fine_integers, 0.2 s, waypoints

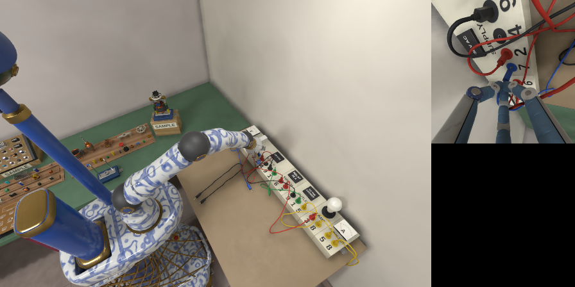R 701 72 119, 49 24 -84, -62 77 -15, 0, tips 0 -7 147, 4 3 147, -6 5 148. Base. Camera 235 -506 1052, 24 60 -76, 88 -47 -10
70111,7157,11947,-9050,24010,679,0,0,-664,14735,420,311,14738,-629,520,14845,0,0,0

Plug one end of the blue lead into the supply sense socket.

70008,7156,11112,-9211,24073,647,559,0,536,14035,-1080,-589,13738,1071,-580,13745,2,-2,-1
